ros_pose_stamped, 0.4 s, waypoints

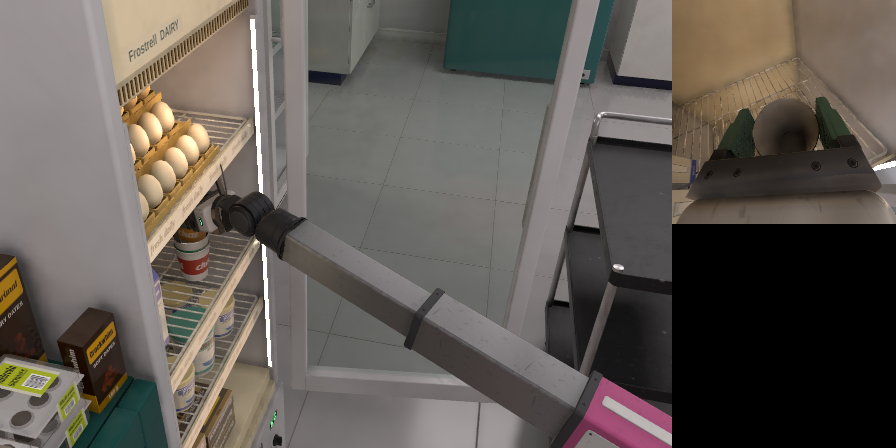R 363 1151 1065, 33 90 -28, 94 -34 0, 72. Camera -713 586 1821, 81 18 -56, 24 -97 2
pose: {position: {x: 0.3625, y: 1.1510, z: 1.0646}, orientation: {x: -0.656, y: -0.461, z: -0.490, w: 0.344}}
gripper: {position: 0.0717}

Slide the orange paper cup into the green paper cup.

pose: {position: {x: 0.3647, y: 1.1554, z: 1.0290}, orientation: {x: -0.670, y: -0.469, z: -0.470, w: 0.332}}
gripper: {position: 0.0702}
